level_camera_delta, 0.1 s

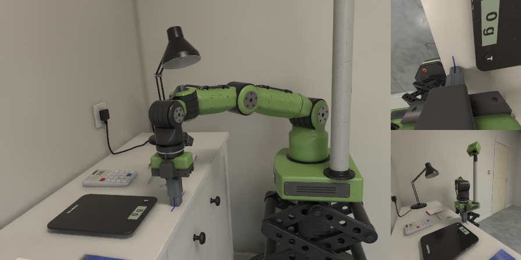R -81 382 760, 0 100 0, -96 0 27, 2. Camera 394, -2 26 97, 100 8 0

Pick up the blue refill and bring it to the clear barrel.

R500498499500500500498
